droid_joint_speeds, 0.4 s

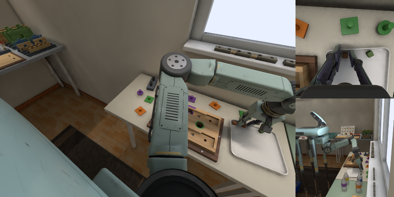R joints -31 105 90 108 91 83 97, 722 -189 34, 25 3 -97, 9 -100 0, 25. Torso joints 584. Base. Camera 224 43 514, 58 37 -73, 54 -84 0

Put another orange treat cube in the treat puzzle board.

[0.00, -0.01, 0.02, 0.00, 0.02, -0.01, -0.02, 0.89, 0.000, 0.000, 0.000, 0.000]
